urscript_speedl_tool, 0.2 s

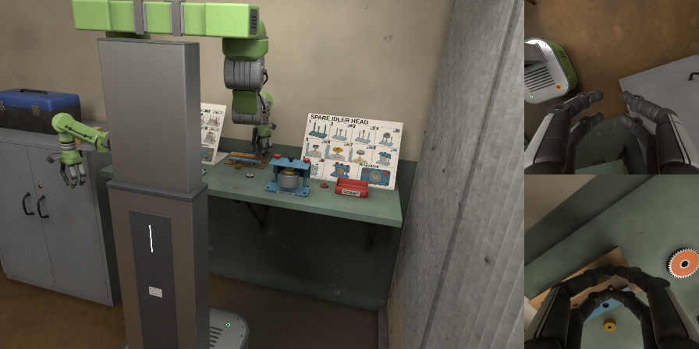R 18 572 1697, 0 100 0, 69 0 -73, 10, tips 19 -14 146, 18 12 146, -18 5 143, -18 -6 143. L -766 638 1407, 0 100 0, -80 0 59, 24, tips 19 20 146, 18 -20 147, -18 -20 147, -18 19 147. Base. Camera 626, 2 37 93, 100 -4 0

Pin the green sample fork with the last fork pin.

speedl(in_tool([0.001, 0.001, -0.032, 0.00, 0.00, 0.00]), a=5) # right
rq_move(255) # right
set_thumb([-0.001, 0.006, 0.001]) # right
set_index([0.000, 0.000, 0.000]) # right
set_middle([0.000, 0.000, 0.000]) # right
set_ring([0.000, 0.000, 0.000]) # right
speedl(in_tool([0.000, 0.000, 0.000, 0.00, 0.00, 0.00]), a=5) # left
rq_move(208) # left
set_thumb([0.000, 0.000, 0.000]) # left
set_index([0.000, 0.000, 0.000]) # left
set_middle([0.000, 0.000, 0.000]) # left
set_ring([0.000, 0.000, 0.000]) # left
set_base([0.000, 0.000, 0.00])
